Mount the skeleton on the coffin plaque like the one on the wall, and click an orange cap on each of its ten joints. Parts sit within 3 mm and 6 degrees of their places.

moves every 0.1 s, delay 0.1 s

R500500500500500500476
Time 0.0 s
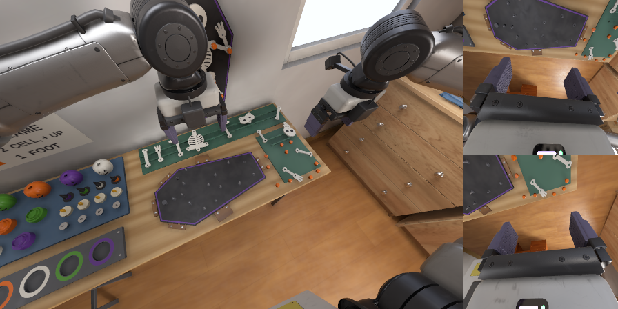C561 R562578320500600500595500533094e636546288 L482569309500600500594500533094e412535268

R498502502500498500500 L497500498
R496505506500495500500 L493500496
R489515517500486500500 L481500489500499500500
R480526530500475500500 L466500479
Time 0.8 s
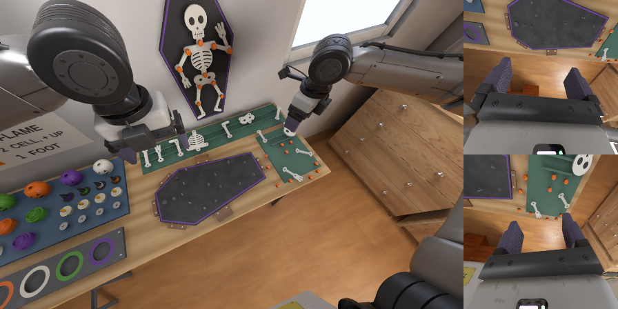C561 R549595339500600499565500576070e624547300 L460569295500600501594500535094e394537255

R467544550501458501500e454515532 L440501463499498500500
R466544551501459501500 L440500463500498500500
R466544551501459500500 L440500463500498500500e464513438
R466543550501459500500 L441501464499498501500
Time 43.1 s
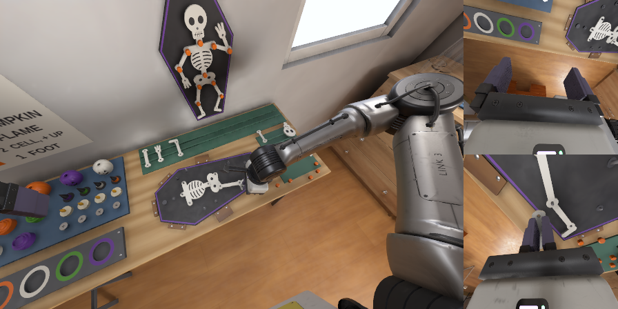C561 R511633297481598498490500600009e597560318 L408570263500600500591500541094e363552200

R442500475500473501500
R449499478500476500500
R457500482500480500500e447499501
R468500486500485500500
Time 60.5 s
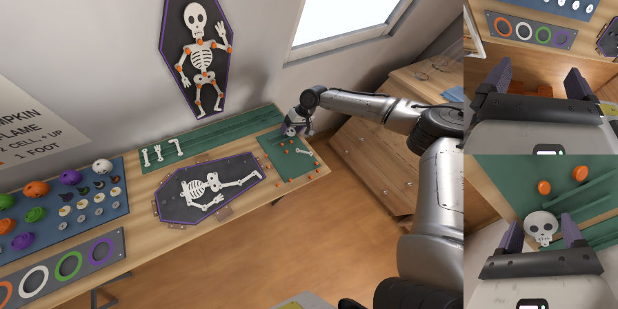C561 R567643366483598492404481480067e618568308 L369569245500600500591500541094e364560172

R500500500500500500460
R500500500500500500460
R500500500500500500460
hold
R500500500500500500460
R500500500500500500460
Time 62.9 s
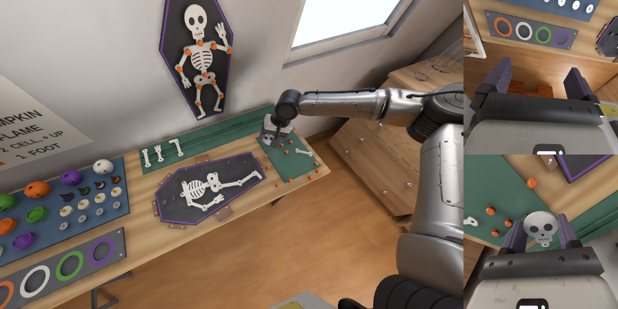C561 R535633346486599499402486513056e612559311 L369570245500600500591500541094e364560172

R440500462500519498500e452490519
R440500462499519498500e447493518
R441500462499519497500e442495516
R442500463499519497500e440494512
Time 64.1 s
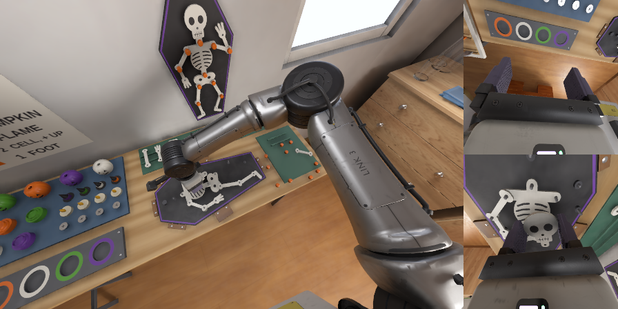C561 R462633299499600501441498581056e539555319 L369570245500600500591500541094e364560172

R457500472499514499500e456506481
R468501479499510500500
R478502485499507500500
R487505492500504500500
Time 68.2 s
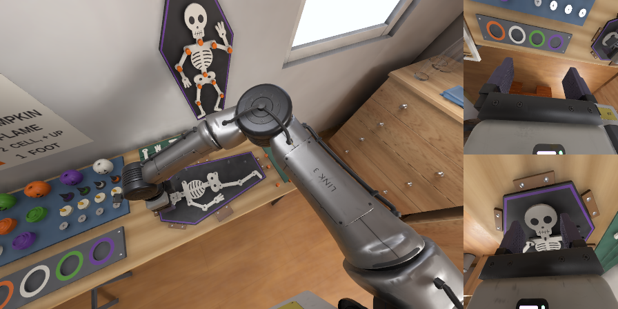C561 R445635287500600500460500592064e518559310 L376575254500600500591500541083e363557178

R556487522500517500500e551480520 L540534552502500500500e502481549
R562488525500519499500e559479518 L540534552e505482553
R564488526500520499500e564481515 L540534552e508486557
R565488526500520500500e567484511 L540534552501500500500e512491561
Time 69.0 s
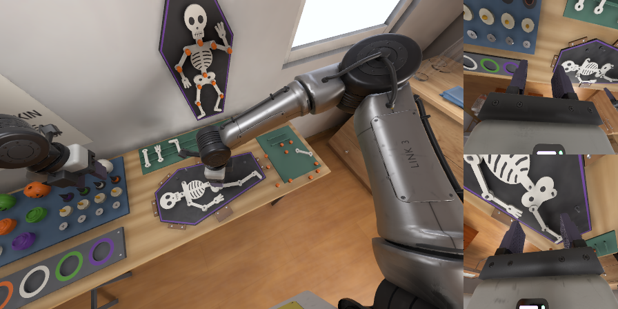C561 R492624306499600500510500599064e566544320 L407603296498600503591500541044e370547223

R565488525500520499500e569495485 L539534553502500500500e532512560
R565488526500520500500e569498480 L539534553e536515557
R565487526500519500500e567501476 L539533552502500501500e540518554
R564487526500519499500e563504472 L539532551e541521551
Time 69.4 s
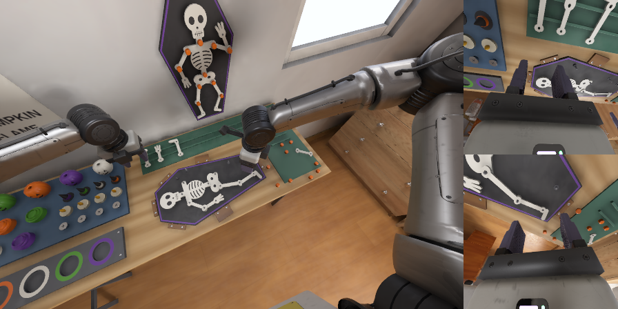C561 R519619317500600500538500593064e595542315 L423617317498600504591500541044e382551248

R564488525500520499500e561515471 L535529547e543523543
R564488525500520499500e557520468 L531526541e539520535
R564488525500520500500e551518466 L523520531502499500500
R563487525500520500500e543514466 L516515522
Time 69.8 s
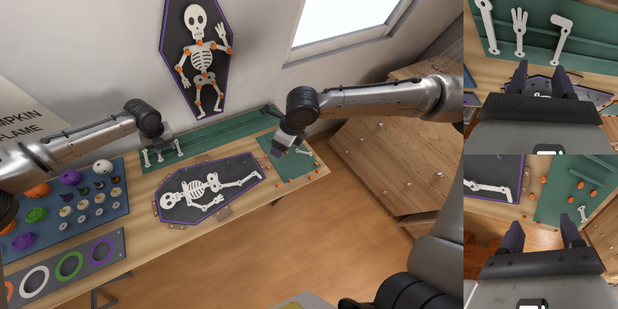C560 R546613328500600500562500578064e621547302 L438629336498600505591500541044e399560266

R563488525500520499500e536514468 L509510514
R561488525500519499500e529516472 L504507507
R555489523501517499500e523518477 L500505503
R547490520501515499500
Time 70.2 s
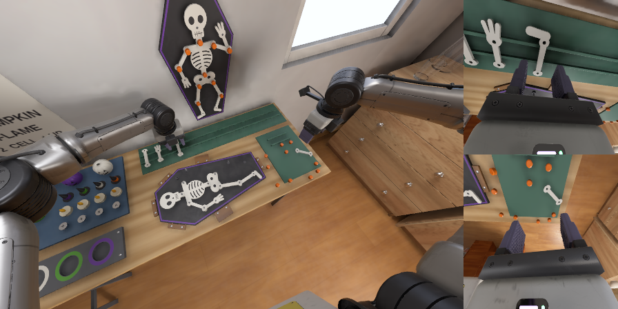C561 R572608338500600499582501558064e637554289 L443634343497600506591500542044e406564271

R536493515500511499500 L500501500
R526495511500508500500
R514497506
R506498503501502499500
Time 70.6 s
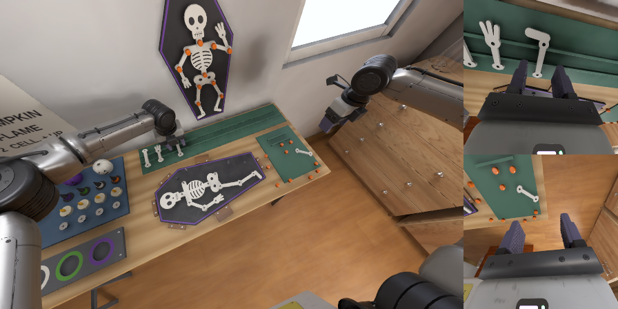C561 R588605344500600500590501543064e642558283 L443635343497600506591500542044e407565272

R502499502
R500500501500500500500
hold
hold
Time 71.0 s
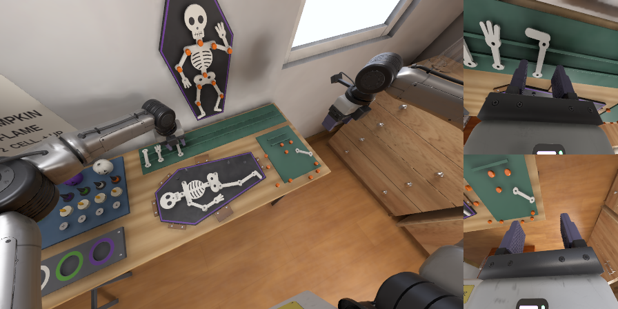C561 R590605345500600500591500541064e642559283 L443635343497600506591500542044e407565272

R500500500 L500504500500500500476
L499509500
L499513500
L499513500
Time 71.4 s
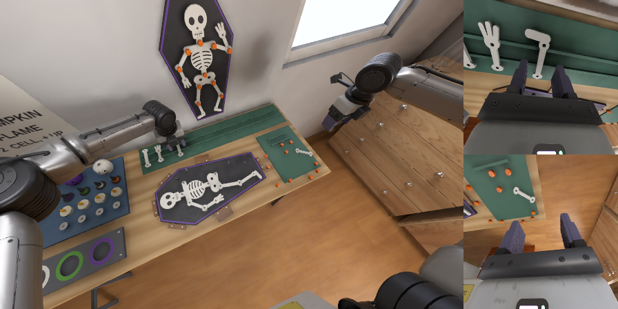C561 R590605345500600500591500542064e642559283 L443637343497600506591500542040e407566272

L500511501
L500509501
L500507500
L500505500
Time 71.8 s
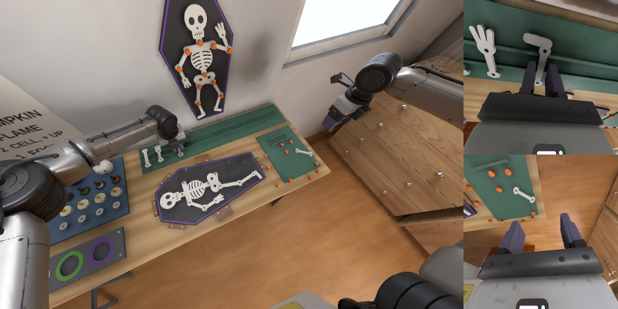C561 R590605345500600500591500541064e642559283 L443642343497600506591500542020e407569272

L500502500
hold
L500500500500500500480
hold
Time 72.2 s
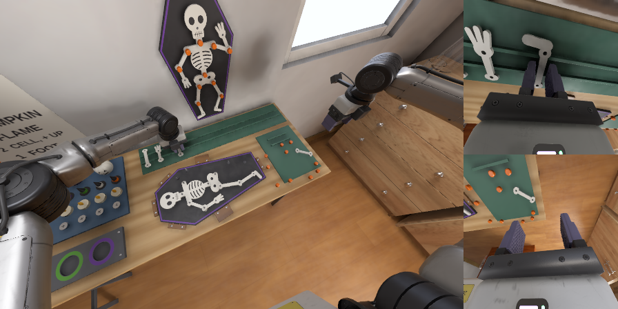C561 R590605345500600500591500541064e642559283 L443643343497600506591500542020e408570272

hold
hold
hold
hold
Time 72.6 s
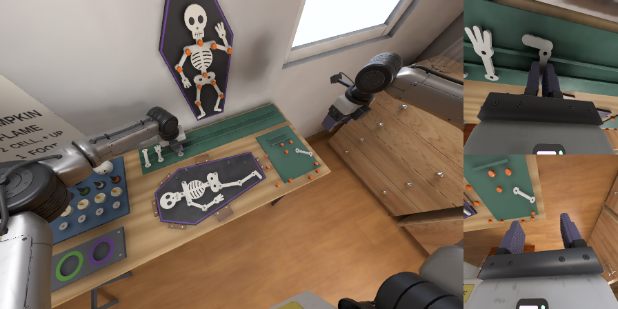C561 R590605345500600500591500541064e642559283 L443643343497600506591500542010e408570272

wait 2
L500495500500501500500
L502490499500503500500
L510481497500510500500
L521477494500519500500
L537481491500531500500e508487504
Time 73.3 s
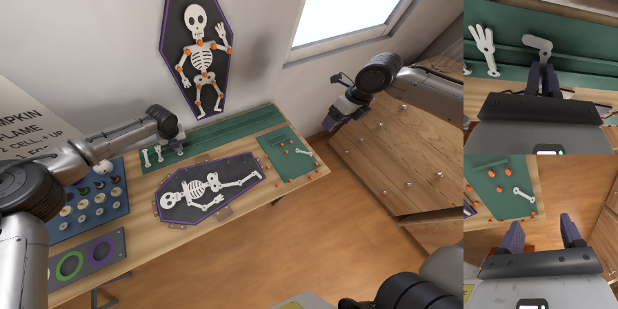C561 R590605345500600500591500542064e643559283 L444639342498600506593500537010e407567272

L548490488500541500500e514493508
L554497486500547500500e518499510
L555499486500549500500e520502510
L554501486500549500500e523504511
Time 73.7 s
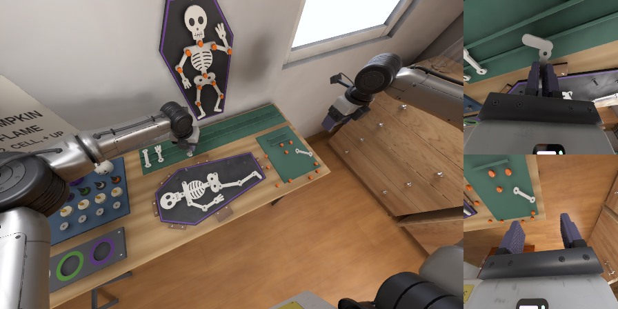C561 R590605345500600500591500541064e642559283 L462634338501600507599500483010e412564274

L555500486500549500500e527503512
L554500486500548500500e529504512
L553500485500547500500e528505510
L548500486500543500500e528505509
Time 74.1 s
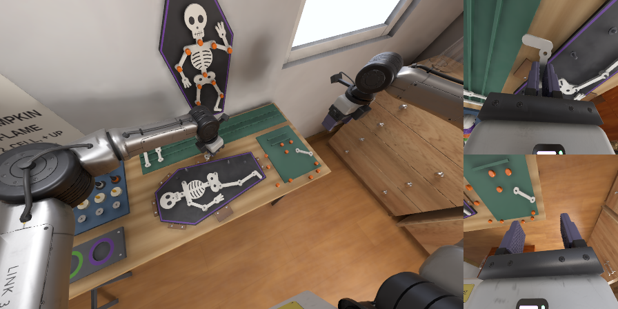C561 R590605345500600500591500541064e642559283 L484633332505600505565500424010e422565279

L542500488500538499500e527504508
Re499498501 L532501492500529500500
L522502494500521500500
L512505497500512500500
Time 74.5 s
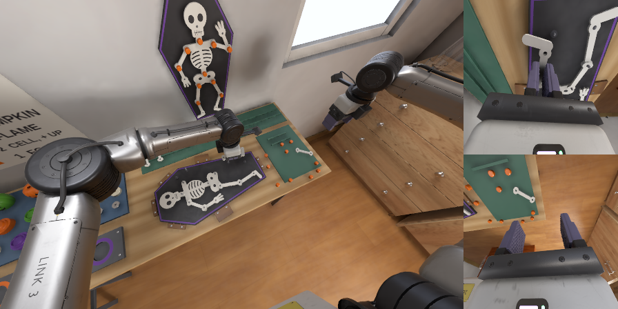C561 R590604345500600500591500541064e642558283 L502633327507600501516500401010e433566283

L506508498500506500500
L502506499
L500504500
hold
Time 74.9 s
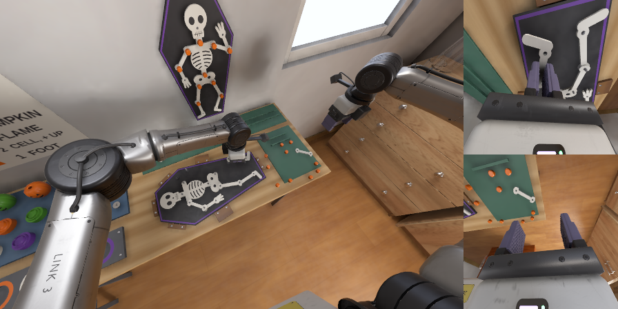C561 R590605345500600500591500542064e642558283 L506636326507600500504500400010e436569283

hold
hold
L500500500
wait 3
L500502500499500499500
L499504500
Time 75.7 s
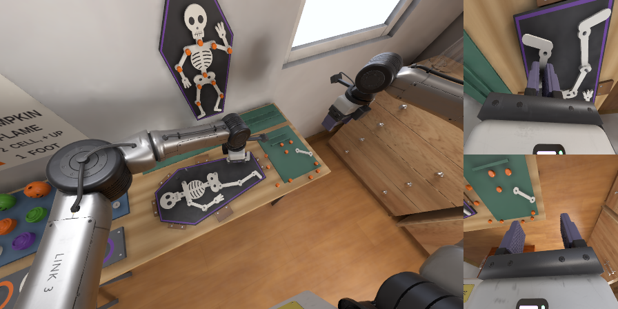C561 R590605345500600500591500541064e642558283 L505636327507600500505500400010e436569283

L499506500499500499500
L499508500
L500510500
L500510500
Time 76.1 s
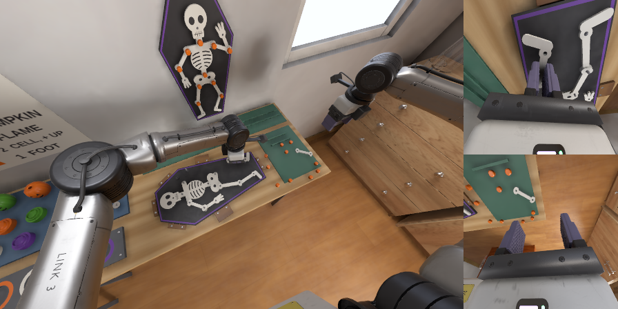C561 R590605345500600500591500541064e642558283 L505639327508600499504499400010e436571283

L500509500
L500508500
L500506500
L500504500
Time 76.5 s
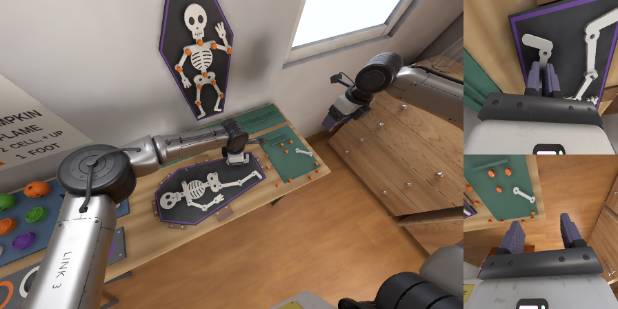C561 R590605345500600500591500541064e642558283 L505643327508600499505499400010e436573283

L500502500
L500502500
hold
hold
L500502500500500499510
L500502500500500499507
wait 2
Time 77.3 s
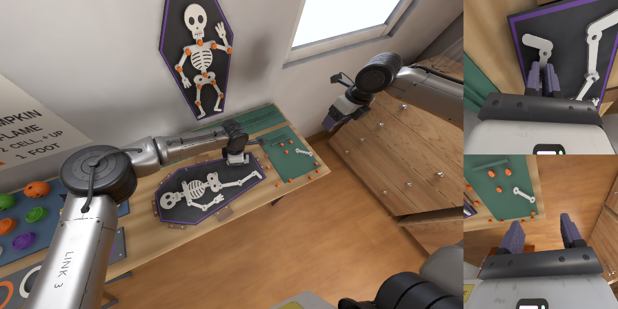C561 R590605345500600500591500542064e642558283 L505643327508600499505499400010e437574283

hold
hold
hold
hold
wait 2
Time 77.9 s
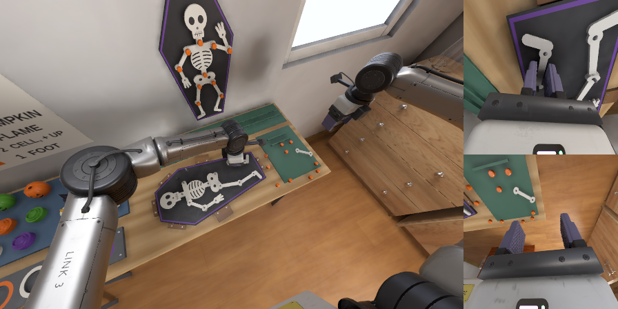C561 R590605345500600500591500541064e642558283 L505644327509600499505499400017e436574283

L500495500
L500489500
L496480500500498500500
L488476501500493500527
L470480502500482500500
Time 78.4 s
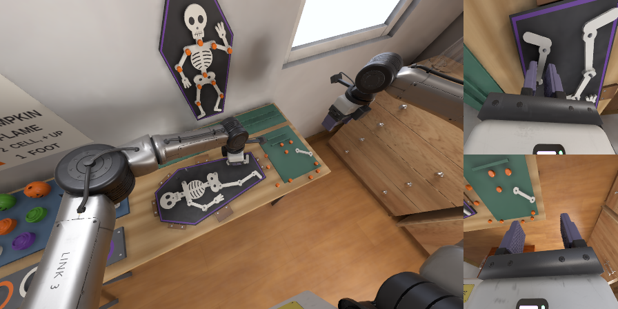C561 R590605345500600500591500542064e642558283 L505640327509600499505499400017e435572283

Re500500500 L452488503500471500500e462485489
L435496504500462501500e453488484
L428498504500458501500e449491479
L425500503499456500500e451494477
